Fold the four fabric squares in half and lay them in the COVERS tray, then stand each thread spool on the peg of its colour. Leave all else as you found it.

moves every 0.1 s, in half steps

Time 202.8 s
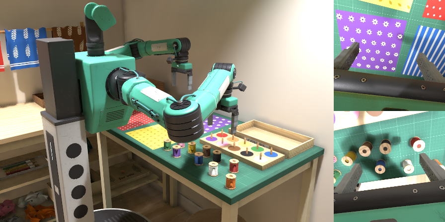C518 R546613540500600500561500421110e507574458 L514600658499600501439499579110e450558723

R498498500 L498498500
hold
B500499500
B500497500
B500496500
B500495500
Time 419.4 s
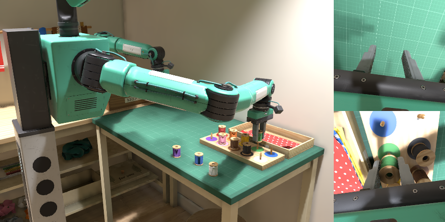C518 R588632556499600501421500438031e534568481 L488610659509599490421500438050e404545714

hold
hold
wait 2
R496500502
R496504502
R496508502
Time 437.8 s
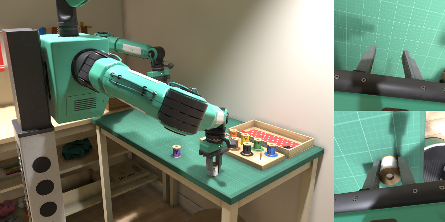C518 R537646515499600500421500438032e505559435 L488610659509599490421500438050e404545714

hold
hold
R498498502
R498498502498500500490
hold
R498498500
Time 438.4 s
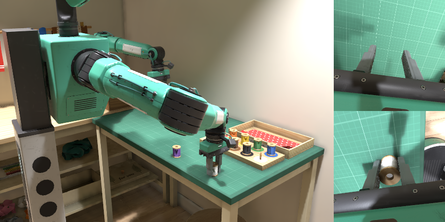C518 R537646515499600500421499438032e505559435 L488610659509599490421500438050e404545714

hold
R498496500
R498488500
R498478500
R496466500
R498456502
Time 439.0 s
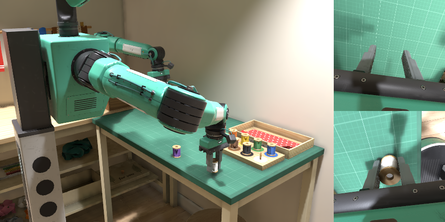C518 R537641515499600500421499438032e504558434 L488610659509599490421500438050e404545714

R509446507502502500500
R523442510
R537446513
R545456518e526502522
R552468522
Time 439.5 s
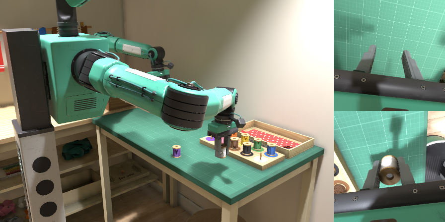C518 R546629518499600501421500439032e506557436 L488610659509599490421500438050e404546714

R558476525500500498500
R558486523
R560492523
R560496523
R562498523
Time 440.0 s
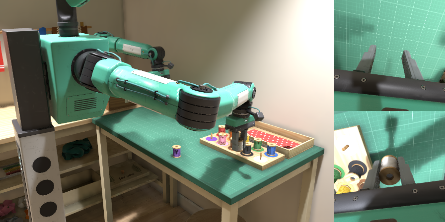C518 R563627524499600501421500439032e515560445 L488610659509599490421500438050e404546714

R560498523
R560498523
R560498523
R560502523
R549510518
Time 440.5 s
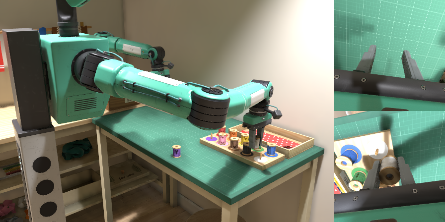C518 R580628530499600501421500439032e523564456 L488610659509599490421500438050e404546714

R535518513
R523518508
R515514507
R506506504
hold
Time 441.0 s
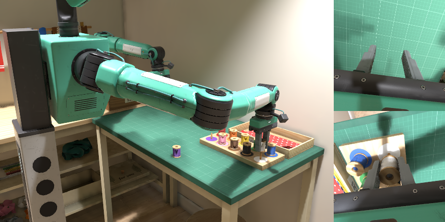C518 R585632532500600501421500439032e526567462 L488610659509599490421500438050e404545714

R498498500
hold
hold
R498500500
R500504500
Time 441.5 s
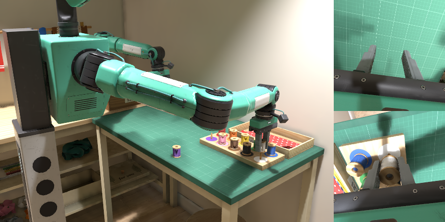C518 R585632532500600501421500439032e526567462 L488610659509599490421500438050e404546714

R500508500
R498508500
R498508500
R498506500
R498506500
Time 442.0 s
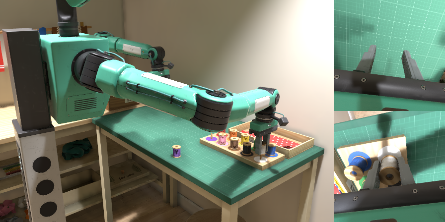C518 R585635532500600501421500439032e526568462 L488610659509599490421500438050e404546714

R498508500
R498508500
R498508500
R496508500
R496508500
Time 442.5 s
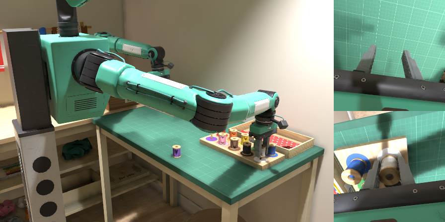C518 R585638532500600501421500439032e526569462 L488610659509599490421500438050e404546714

R498508500
R498508500
R498506500
R498506500
R498508500
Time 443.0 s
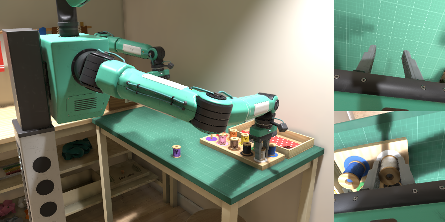C518 R585640532500600501421500439032e526570463 L488610659509599490421500438050e404546714

R498508502
hold
R498498500
hold
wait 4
R496498502500500500515
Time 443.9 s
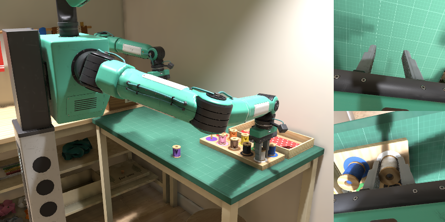C518 R585641532500600501421500439032e526570463 L488610659509599490421500438050e404546714

hold
hold
hold
hold
hold
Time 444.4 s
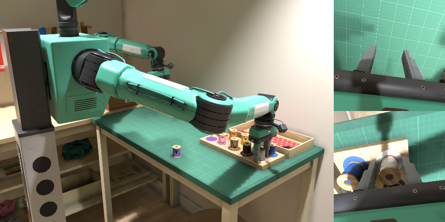C518 R585641532500600501421500439047e526570463 L488610659509599490421500438050e404546714

hold
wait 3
R498488500
R498480500
R498468500
R498460500
